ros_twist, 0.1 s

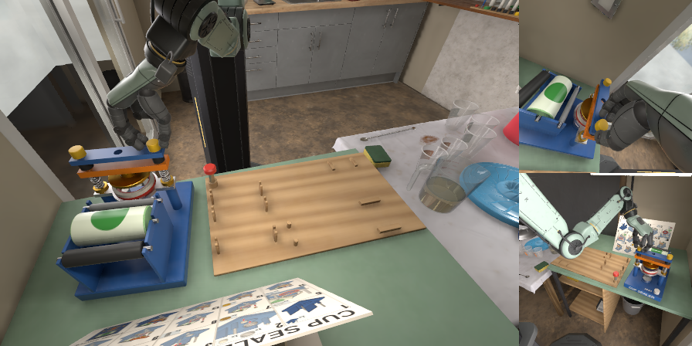R 386 -446 1033, 0 0 -100, -69 -73 0, 29, tips 20 32 149, 30 80 150, 8 80 150, -13 48 79. Camera 850 -519 1328, -57 44 -69, 62 79 -1

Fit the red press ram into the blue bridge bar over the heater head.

twist: {linear: {x: -0.026, y: 0.028, z: 0.067}, angular: {x: 0.00, y: 0.00, z: 0.08}}
gripper: {position: 0.031}
thumb: {thumb_x: -0.001, thumb_y: -0.019, thumb_z: 0.000}
index: {index_x: -0.003, index_y: 0.012, index_z: 0.002}
middle: {middle_x: 0.000, middle_y: 0.019, middle_z: -0.001}
ring: {ring_x: 0.000, ring_y: 0.000, ring_z: 0.000}
